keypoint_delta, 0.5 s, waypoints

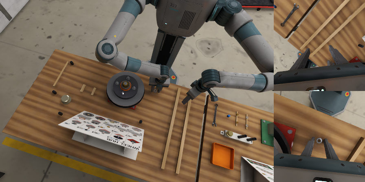R 200 1032 451, 0 100 0, 100 0 -9, 39. L 372 866 332, 0 100 0, -81 0 -59, 80. Base. Camera 1044, 6 92 39, 100 -6 0

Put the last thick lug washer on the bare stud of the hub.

R500499501538499495461500502 L500500500500500499500500499 B500500500
